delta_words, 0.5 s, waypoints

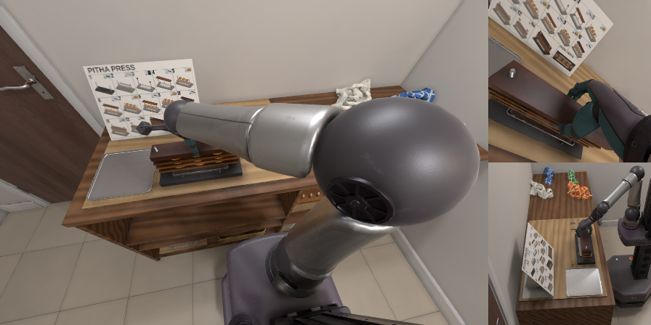R -165 451 416, 0 100 1, -16 -1 99, 54, tips 14 12 124, 23 81 125, 6 82 125, -10 43 56, -22 42 51. Base. Camera 599, 0 79 61, 100 0 0

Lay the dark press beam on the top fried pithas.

R down 1 tipaway 0 open 17t501490500i500510500m500510500r500498504l500499504 B500500500
